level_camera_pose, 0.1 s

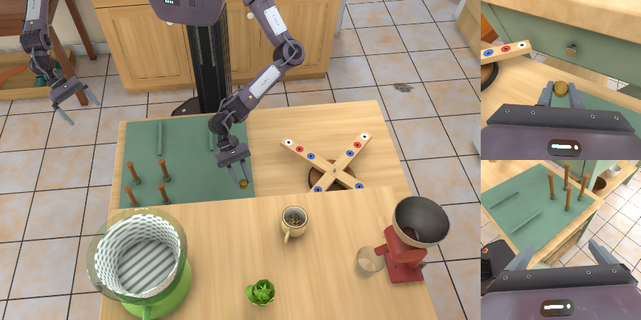R -596 1079 980, 55 71 -45, -58 -6 -81, 110. L -28 1157 725, 35 64 -68, -91 5 -42, 30. Camera 1268, -3 82 58, 100 3 0
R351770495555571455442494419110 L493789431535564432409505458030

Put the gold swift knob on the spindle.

L504789434545563437417504445000
